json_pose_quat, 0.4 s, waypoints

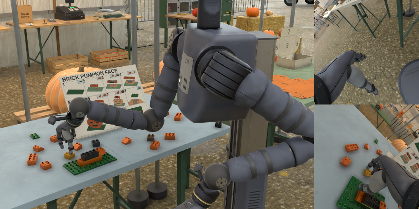R 526 -256 870, -1 0 -100, 54 -84 -1, 33, tips 15 14 124, 15 79 125, 6 44 73, -10 40 63, -22 39 57. L 186 249 795, -6 -2 -100, -100 -6 6, 96, tips 15 12 123, 21 -106 124, 4 -106 125, -13 -107 122, -28 -104 102. Base. Camera 416 1112 1523, -17 -93 -34, -98 18 0
{"right": {"position": [0.526, -0.256, 0.870], "rotation": [0.003, -0.960, -0.279, 0.005], "gripper": 0.033, "thumb": [0.015, 0.014, 0.124], "index": [0.015, 0.079, 0.125], "middle": [0.006, 0.044, 0.073], "ring": [-0.010, 0.040, 0.063], "little": [-0.022, 0.039, 0.057]}, "left": {"position": [0.186, 0.249, 0.795], "rotation": [0.028, 0.729, -0.683, -0.016], "gripper": 0.096, "thumb": [0.015, 0.012, 0.123], "index": [0.021, -0.106, 0.124], "middle": [0.004, -0.106, 0.125], "ring": [-0.013, -0.107, 0.122], "little": [-0.028, -0.104, 0.102]}, "base": [0.000, 0.000, 0.000]}

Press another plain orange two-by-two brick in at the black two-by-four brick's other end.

{"right": {"position": [0.595, -0.249, 0.849], "rotation": [0.001, -0.956, -0.293, 0.001], "thumb": [0.015, 0.013, 0.124], "index": [0.015, 0.080, 0.125], "middle": [0.006, 0.044, 0.074], "ring": [-0.010, 0.040, 0.066], "little": [-0.021, 0.039, 0.060]}}
